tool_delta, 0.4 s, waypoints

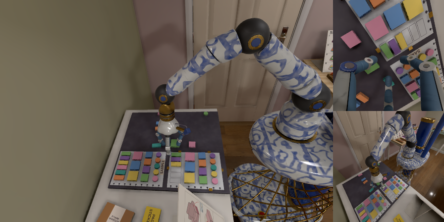R -56 662 494, -2 98 -19, -91 -10 -41, 59, tips 0 -37 147, 33 19 147, -32 19 147. Base. Camera 715, -7 68 73, 99 11 0

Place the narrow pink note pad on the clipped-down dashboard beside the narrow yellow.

R354468473500500501499t500499500i500500500m500500500 B500500500
